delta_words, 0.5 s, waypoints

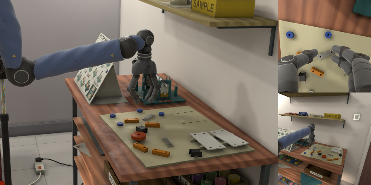R 39 614 1858, 1 100 2, 87 -2 49, 36, tips 0 -30 176, 15 29 178, -15 29 178. Base. Camera 1464, 1 30 95, 100 -4 0

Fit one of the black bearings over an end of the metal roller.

R left 4 down 25 near 185 tipnear 2 ccw 5 open 1t500500500i500500500m500500500 B500500500
